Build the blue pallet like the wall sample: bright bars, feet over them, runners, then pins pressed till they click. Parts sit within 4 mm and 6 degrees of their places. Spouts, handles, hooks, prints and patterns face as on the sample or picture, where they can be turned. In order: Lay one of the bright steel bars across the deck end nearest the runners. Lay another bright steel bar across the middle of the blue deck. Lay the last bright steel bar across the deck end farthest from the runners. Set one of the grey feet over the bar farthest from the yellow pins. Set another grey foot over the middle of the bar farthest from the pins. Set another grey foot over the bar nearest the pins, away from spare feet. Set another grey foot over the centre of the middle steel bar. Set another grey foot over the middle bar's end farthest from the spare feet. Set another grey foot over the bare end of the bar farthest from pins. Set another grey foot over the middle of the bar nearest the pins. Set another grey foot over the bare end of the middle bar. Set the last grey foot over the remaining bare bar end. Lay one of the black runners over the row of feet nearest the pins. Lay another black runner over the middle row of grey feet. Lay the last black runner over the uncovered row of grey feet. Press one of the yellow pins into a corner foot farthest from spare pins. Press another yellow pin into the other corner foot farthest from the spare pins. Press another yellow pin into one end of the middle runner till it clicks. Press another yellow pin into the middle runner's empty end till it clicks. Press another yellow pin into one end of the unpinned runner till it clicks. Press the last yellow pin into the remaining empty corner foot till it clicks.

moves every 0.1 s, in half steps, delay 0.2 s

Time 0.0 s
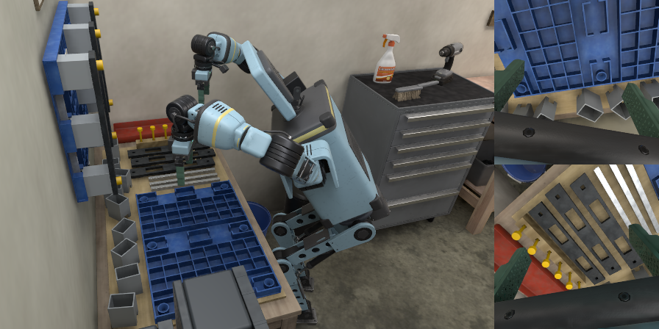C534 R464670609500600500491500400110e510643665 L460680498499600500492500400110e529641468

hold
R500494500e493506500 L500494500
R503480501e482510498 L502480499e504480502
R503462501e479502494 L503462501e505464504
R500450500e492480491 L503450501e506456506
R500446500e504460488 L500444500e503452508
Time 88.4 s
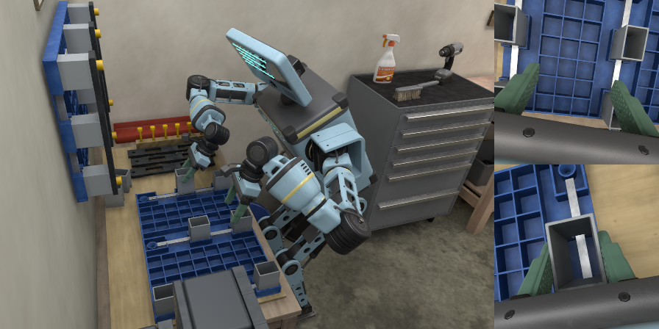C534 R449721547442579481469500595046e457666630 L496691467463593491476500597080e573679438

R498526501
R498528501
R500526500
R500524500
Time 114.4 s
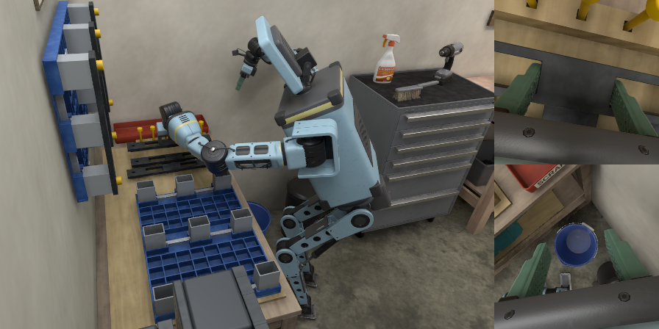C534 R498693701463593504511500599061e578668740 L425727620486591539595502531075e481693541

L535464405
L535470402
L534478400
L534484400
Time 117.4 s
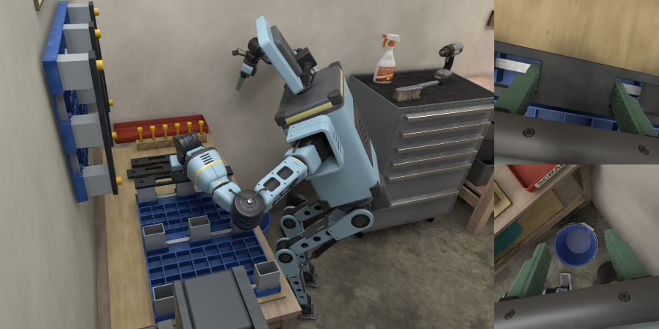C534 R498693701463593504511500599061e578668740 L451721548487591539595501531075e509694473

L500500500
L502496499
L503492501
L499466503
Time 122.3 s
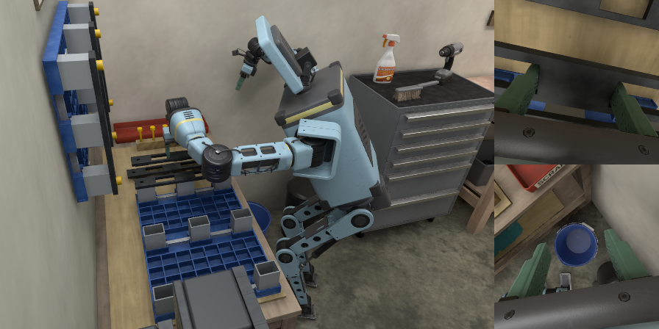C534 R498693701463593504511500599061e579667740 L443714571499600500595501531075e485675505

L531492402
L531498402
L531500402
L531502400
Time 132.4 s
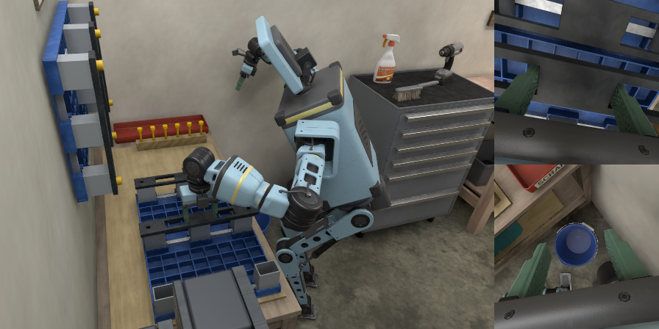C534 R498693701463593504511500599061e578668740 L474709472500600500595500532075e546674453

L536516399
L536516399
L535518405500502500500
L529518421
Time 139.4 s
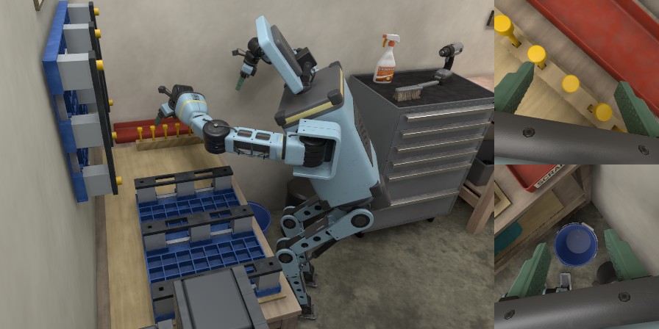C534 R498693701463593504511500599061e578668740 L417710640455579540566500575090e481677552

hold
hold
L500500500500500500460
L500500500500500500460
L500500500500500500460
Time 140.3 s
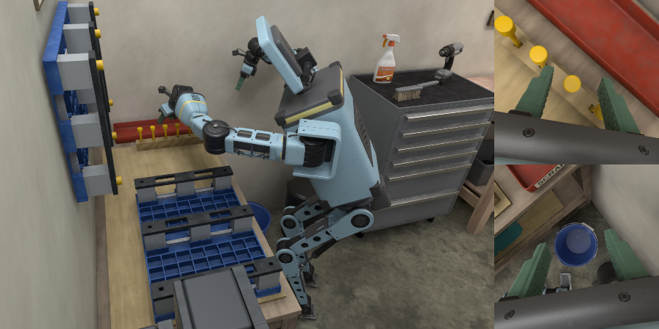C534 R498693701463593504511500599061e578668740 L417710639454579541566500575043e481677551

hold
L500510500
L497526499498500501500
L497534499
L498532501
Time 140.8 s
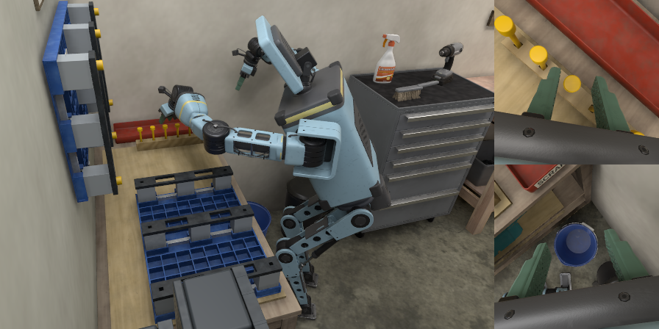C534 R498693701463593504511500599061e578668740 L417710639454579541566500575036e481678551

L500520500
L500508500
hold
hold
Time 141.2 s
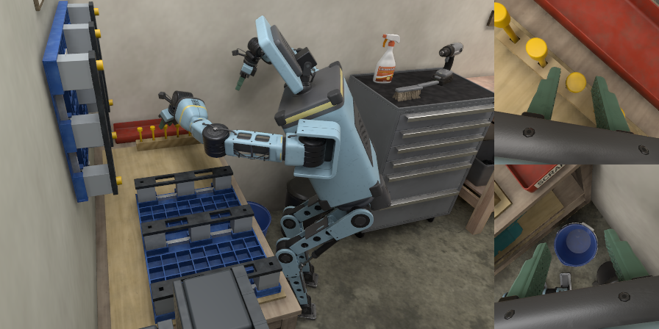C534 R498693701463593504511500599061e578668740 L417717639454579540566501575036e481681551

hold
L500500500500500500464
hold
hold
hold
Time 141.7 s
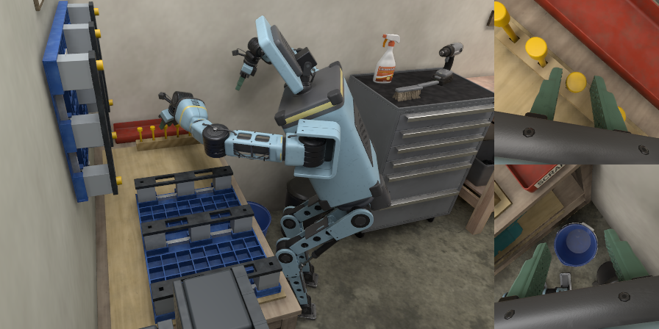C534 R498693701463593504511500599061e578668740 L417717639454579540566501575025e481681551

hold
hold
L500480500
L500446500
L500420493500498500500
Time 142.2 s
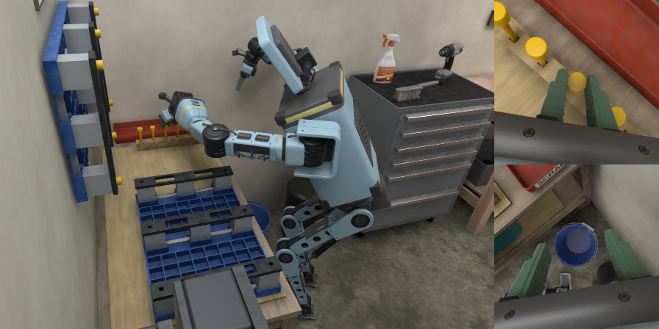C534 R498693701463593504511500599061e578668740 L417717639454579540566501575020e481681551

L502412482500490500500
L505426453500484500500
L510450421500482500500
L513470397500480500500
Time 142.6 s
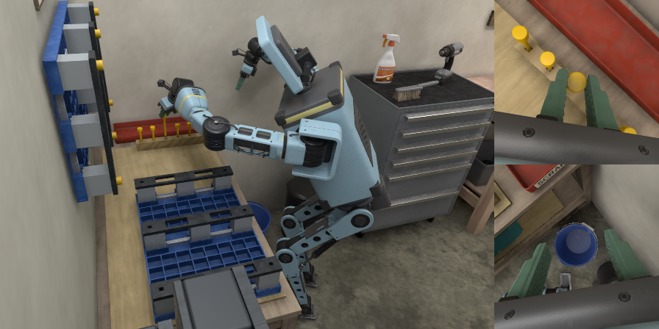C534 R498693701463593504511500599061e578668740 L417700637452579538563501578020e481673550

L514480392500482500500e498486400
L516484391499484498500
L517486392499486498500
L515488393499486498500
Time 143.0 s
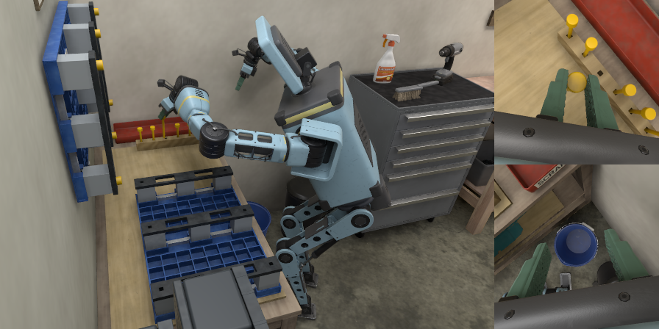C534 R498693701463593504511500599061e578668740 L420693618447578532552501585020e480669532

L516490391499488498500
L516490391500488500500
L516492391500488500500
L515492393499488498500
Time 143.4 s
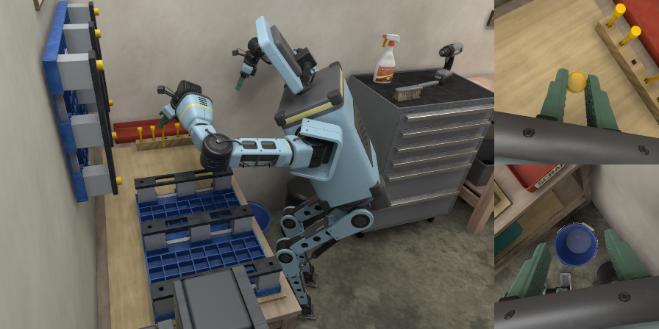C534 R498693701463593504511500599061e578668740 L424690591444579526542501591020e483669511

L515492393499488498500e542496419
L517492392500488500500
L516492391500488500500
L515496393499488498500
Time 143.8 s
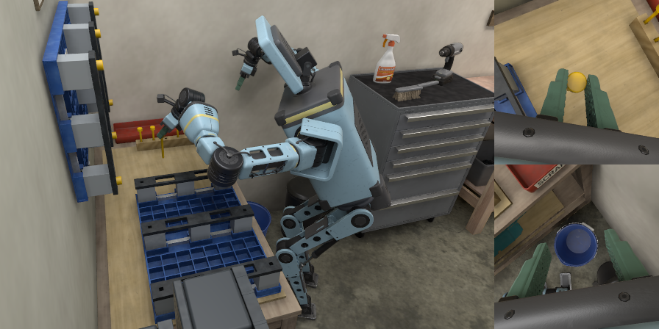C534 R498693701463593504511500599061e578667740 L427688567442579520534501594020e491669493

L515494393499488498500
L517494392500490500500
L517494392500490500500
L517496392500488500500
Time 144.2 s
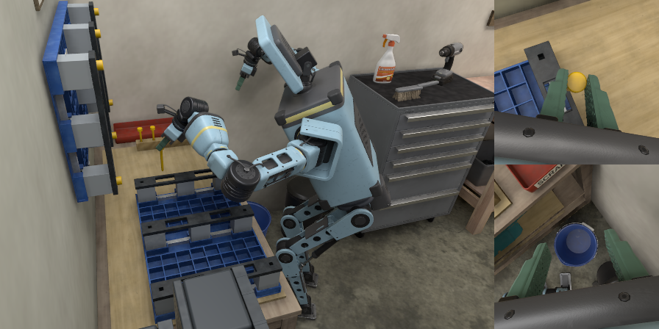C534 R498693701463593504511500599061e579667741 L431687547441579516526501596020e502670477

L514496392500488500500
L516496391499490498500
L517494392499490498500
L516496395500488500500
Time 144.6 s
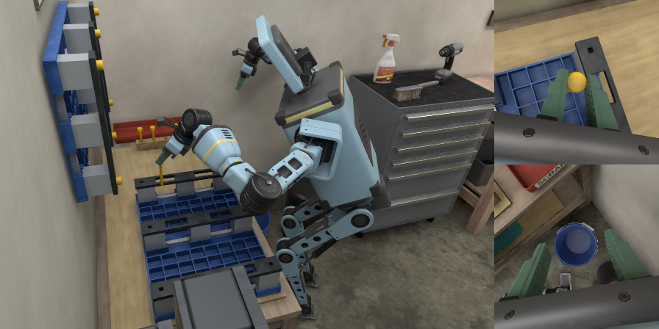C534 R498693701463593504511500599061e579667740 L435686520439579510517500598020e517672465

L515496393500488500500
L517498392500488500500
L517498392500488500500
L517498392498488501500
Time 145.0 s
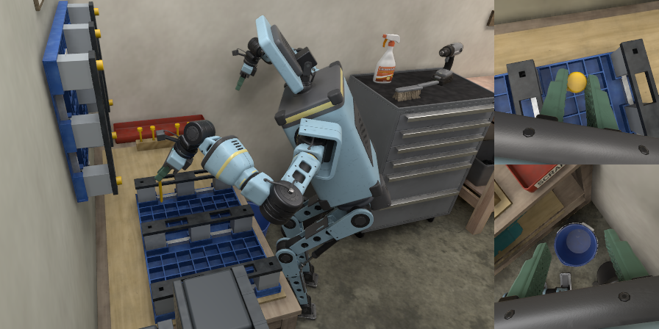C534 R498693701463593504511500599061e579667741 L439685496439579505509500600020e531673457

L515500393498488501500
L516500391500488500500e541506489
L516500391500488500500e530508492
L517500392500486500500e526508492
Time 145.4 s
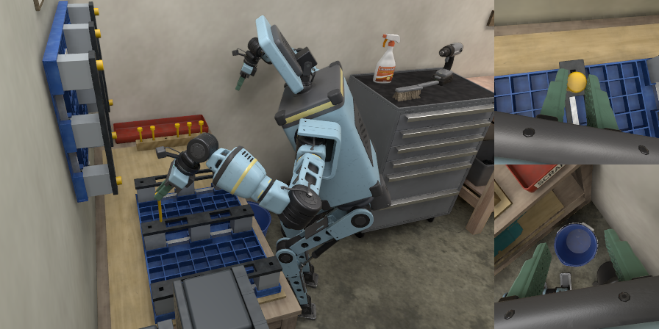C534 R498693701463593504511500599061e579667741 L442685472438579500500500600020e543673453

L517500392500486500500
L517502392500486500500
L517506392499484498500
L516508395497484499500
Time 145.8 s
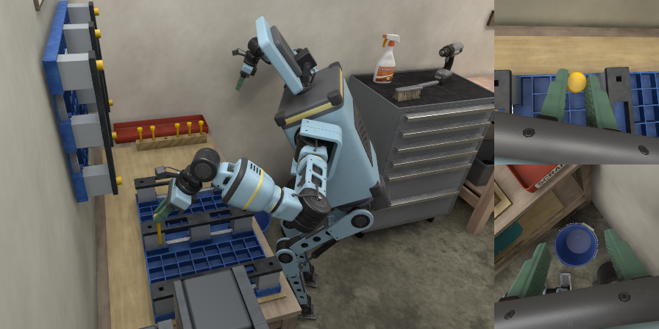C534 R498693701463593504511500599061e578668740 L446685448439579494490500600020e549675452

L515510396498482501500
L515512408500480500500
L511516430500480500500
L507516457498484501500
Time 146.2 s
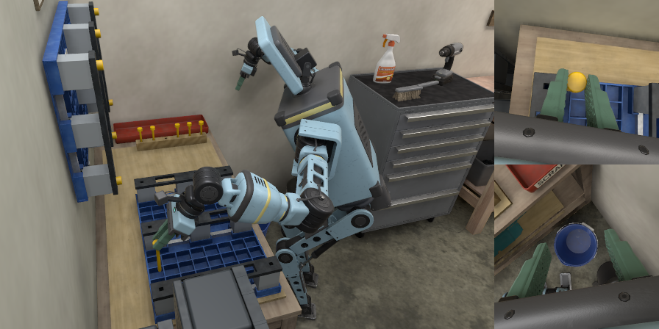C534 R498693701463593504511500599061e578668740 L450687425440579486477500597020e551674452

hold
hold
L500500500
hold
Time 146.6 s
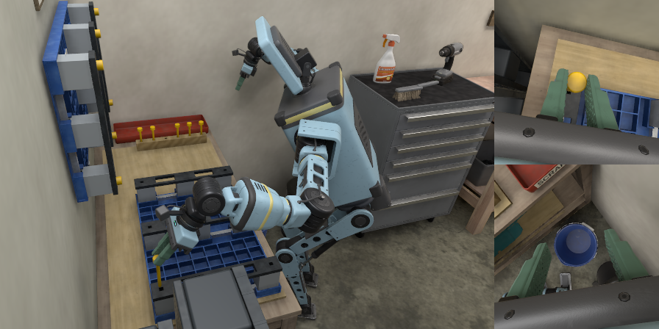C534 R498693701463593504511500599061e578668740 L451690417441579481469500595020e551674452

L500504500
L501512502
L503518501502500499500
L501520502e505510497
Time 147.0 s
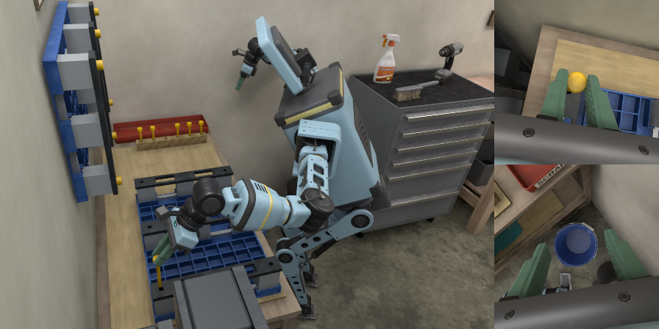C534 R498693701463593504511500599061e578668740 L451690417441579480469500595020e551674452

L500516500
hold
hold
hold
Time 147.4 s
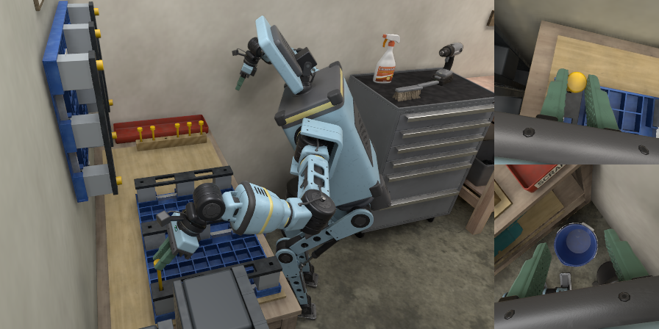C534 R498693701463593504511500599061e578668740 L452694417442579481469500595020e552675452

L499524503
L499550503
L500562500
L502564499
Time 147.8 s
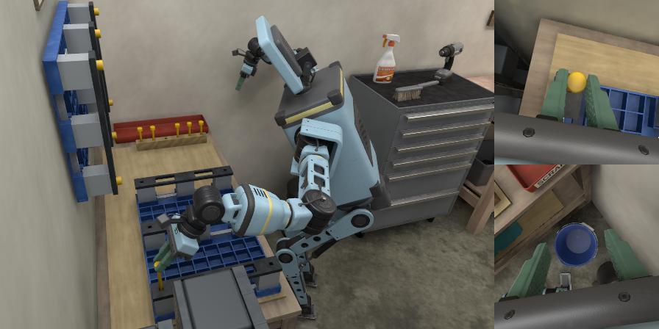C534 R498693701463593504511500599061e578668740 L452696418442579481469500595020e553675452

L500558500
L500548500
L500538500
L500534500
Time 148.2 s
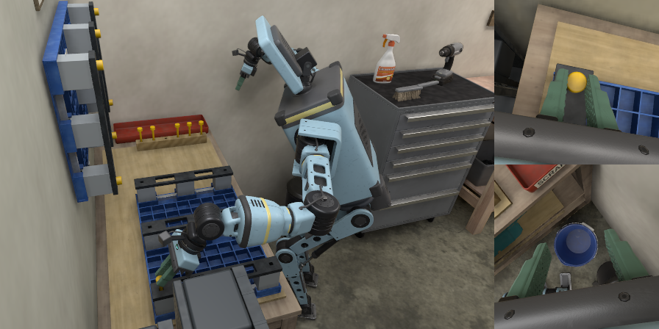C534 R498693701463593504511500599061e578668740 L451711418442579481469500595020e556676451

L503536501501500497500
L504538499501498494500
L506550498501498490500
L508554497503500486500
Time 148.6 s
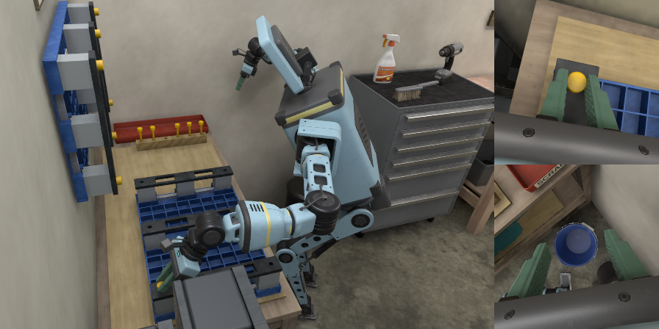C534 R499693702463593504511500599061e578668740 L452716418441578480468500595020e557676451

L508556497
L497506495500500500500
hold
hold
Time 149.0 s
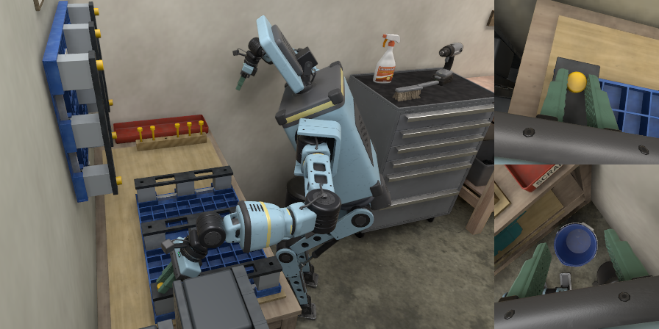C534 R499693702463593504511500599061e578668740 L452716418440578479468501595020e557675451

hold
hold
L499504498501500494500
L500502500
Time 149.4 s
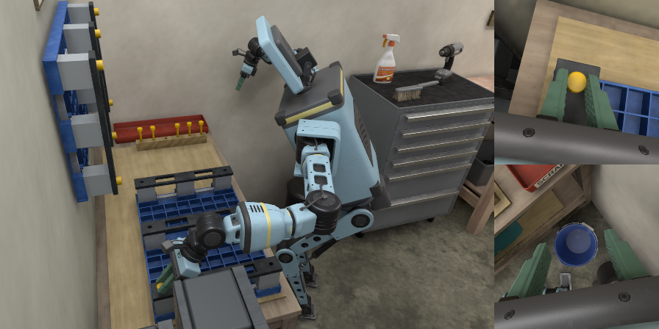C534 R499693701463593504511500599061e578668740 L452716417440578480468500595020e558675451

L500502500501500494500
hold
hold
L500504500501500497513
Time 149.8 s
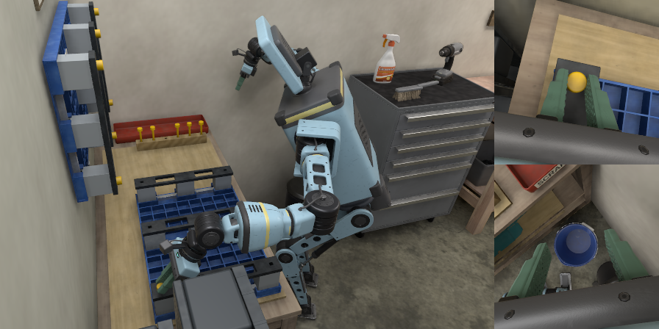C534 R498693701463593504511500599061e578668740 L452716417442579481468500595021e557675451

L499506498
hold
L497500502
L497476514500502500500
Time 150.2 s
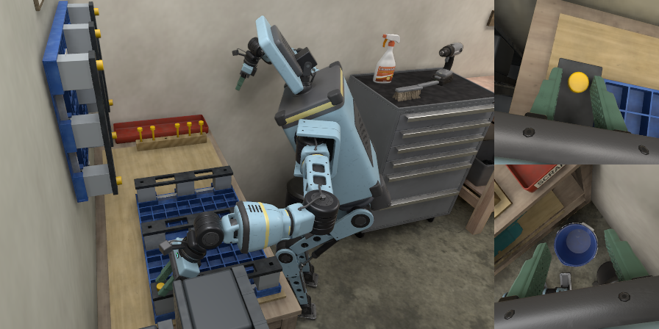C534 R498693701463593504511500599061e578668740 L452716417442579481468500595033e557675451

L495450532500506500500
L495450564499512498500
L488468594501516497500
L487484607502518499500
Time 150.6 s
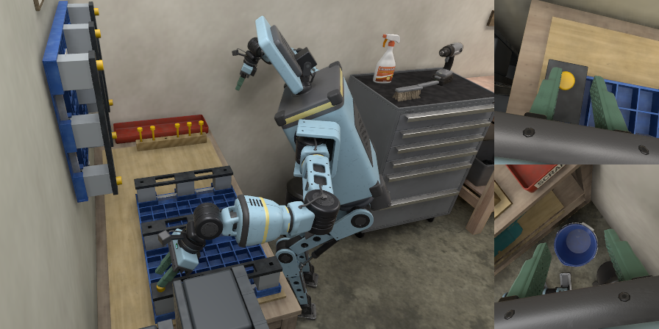C534 R498693701463593504511500599061e578668740 L451711420442580482470500595033e557675451

L487488610502520499500e494508499
L489490609501520497500
L487492610501520497500
L490498610501520497500
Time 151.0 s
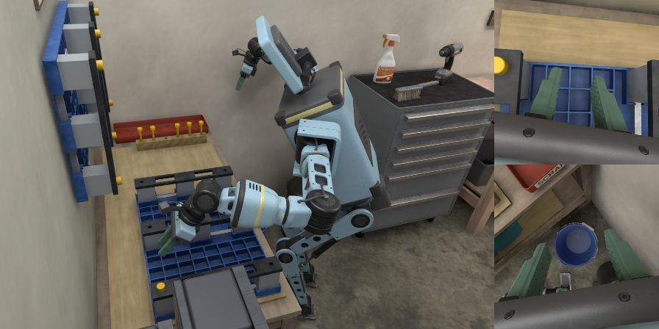C534 R498693701463593504511500599061e578668740 L449706442442581490483500599033e557675451

L490498610502520499500
L490498610502520499500
L488498612501520497500
L487498610501520497500
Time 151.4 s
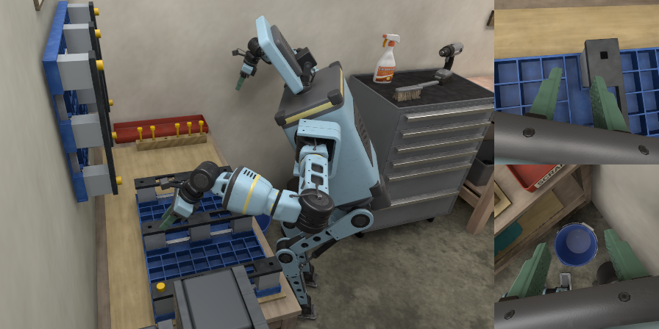C534 R498693701463593504511500599061e578667740 L446705470442581500500500600033e552675452

L489500609502520499500
L490500610502520499500
L490500610501520497500
L491500609501520497500
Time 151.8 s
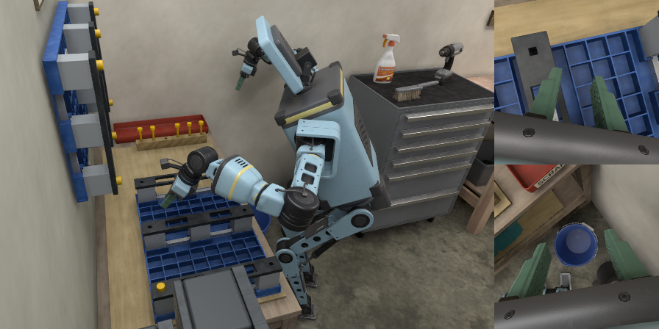C534 R498693701463593504511500599061e578667740 L443705491443582507513500599033e542675454

L490502610501520497500e433500526
L490502608499518498500e430498532
L489500609500518500500e429498538
L490502610502520499500e431500541
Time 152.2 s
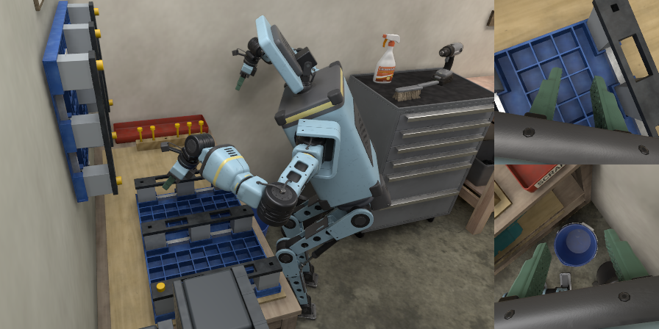C534 R498692701463593504511500599061e578667740 L441705518447583516529500596033e528675458

L490502610501520497500e430496547
L491504609499520498500
L491504609499520498500
L490504608499520498500
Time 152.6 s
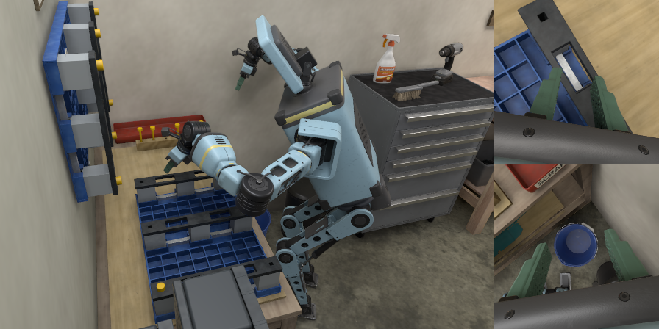C534 R498693701463593504511500599061e578667740 L439705539451584523541499591033e513675468

L490502608500520500500
L490502608502518499500e445498568
L491504609502518499500e448494573
L491504609499520498500
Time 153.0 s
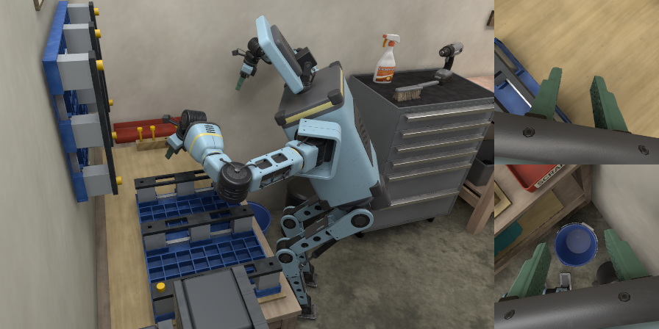C534 R498693701463593504511500599061e578667740 L436706566456585530556500583033e498675482

L491504609499520498500
L490504608500520500500
L490504608500520500500
L493504608499520498500
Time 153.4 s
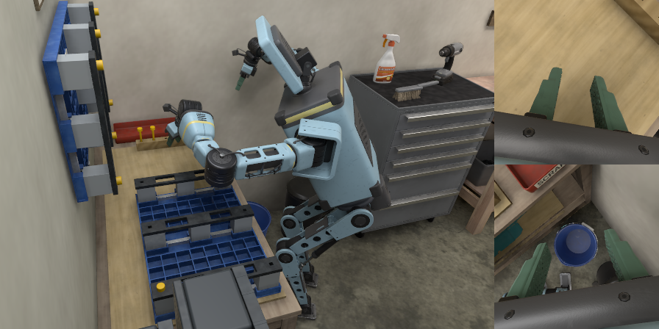C534 R498693701463593504511500599061e578668740 L434707591462586536568499574033e487675500

L493506608499520498500
L490506608500518500500e483494600
L490506608500518500500
L492506607500520500500
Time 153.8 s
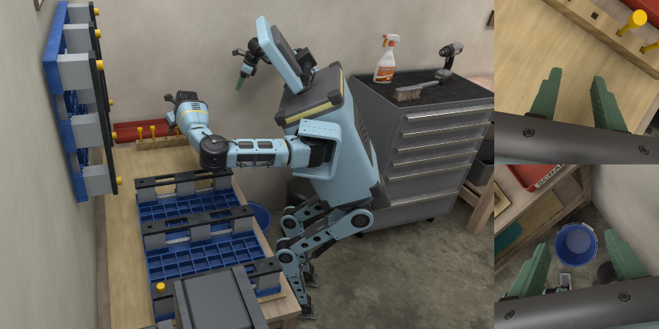C534 R498693701463593504511500599061e578668740 L432708614469586540578499562033e480675521

L492506599500518500500
L493510584500514500500
L494510567500512500500
L496506537
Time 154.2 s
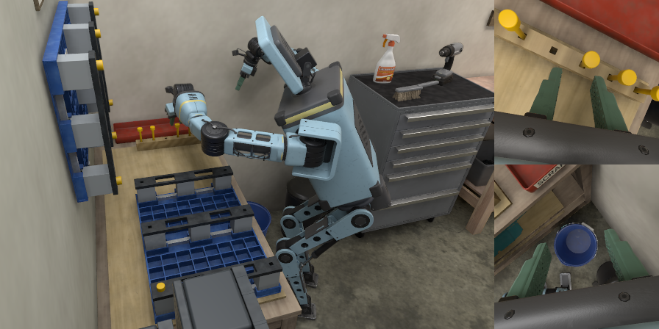C534 R498693701463593504511500599061e578668740 L431709634475587543585499552033e480675544

hold
hold
hold
L500514500499500503500
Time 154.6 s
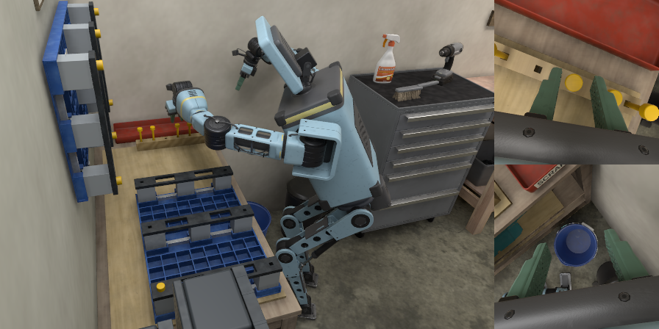C534 R498693701463593504511500599061e578668740 L430711644478587544588499548033e482675554

L500528500501500504500
L500530500
L499524498
L500514500
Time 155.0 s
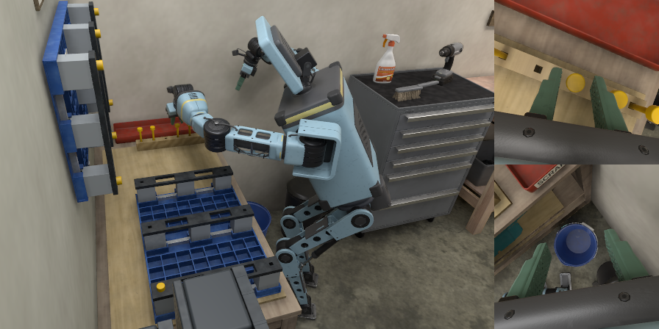C534 R498693701463593504511500599061e578668740 L430715644476586544588500548033e481676553

hold
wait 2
L500500500500500500467
hold
hold
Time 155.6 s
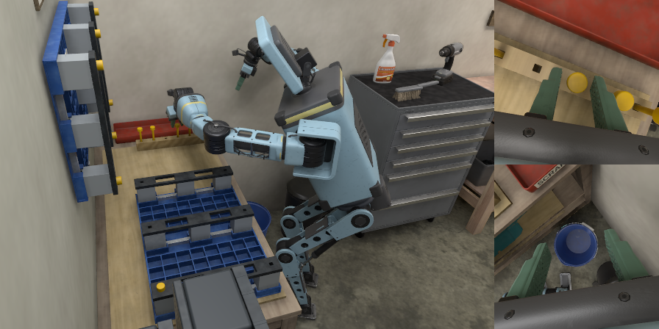C534 R498693701463593504511500599061e578668740 L430717644476586544588500548033e481678553

hold
hold
hold
L500480500
L500446500
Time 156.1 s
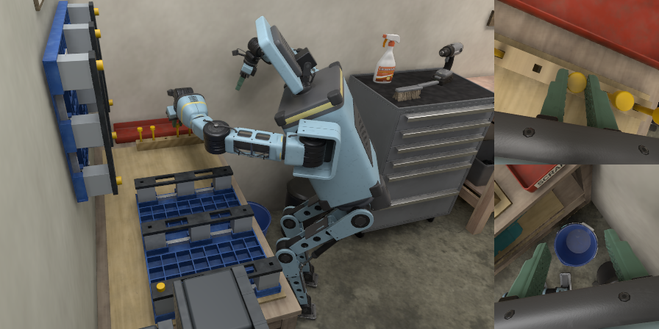C534 R498693701463593504511500599061e578668740 L430717644476586544588500548020e481678553

L503420493498502501500
L508412480498504501500
L516424456500510500500
L523446427502518499500
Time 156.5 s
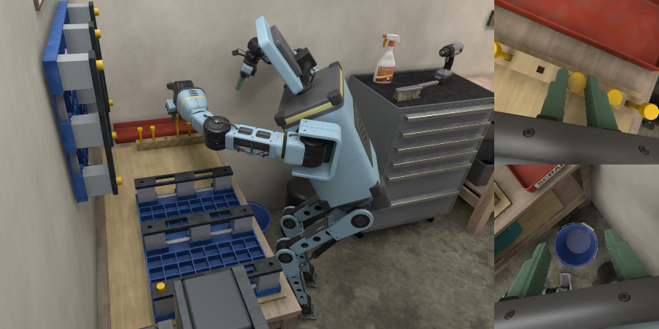C534 R498693701463593504511500599061e578668740 L430707643476586544588501547020e481673553

L530464408500522500500
L533470401500522500500
L535474402499522498500
L535476402499524498500
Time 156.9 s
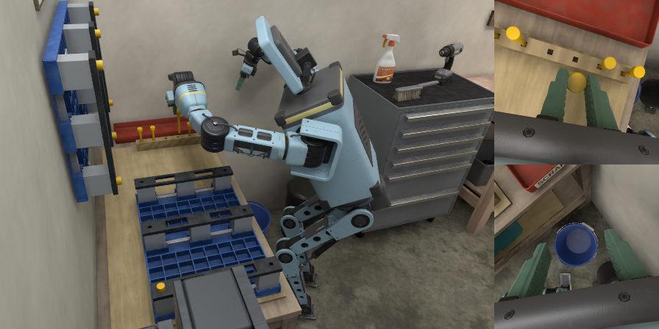C534 R498693701463593504511500599061e578668740 L435694629480586547593501537020e480669538

L534478400499524498500
L533480401499522498500
L533480401499522498500
L534480400499524498500e527500422
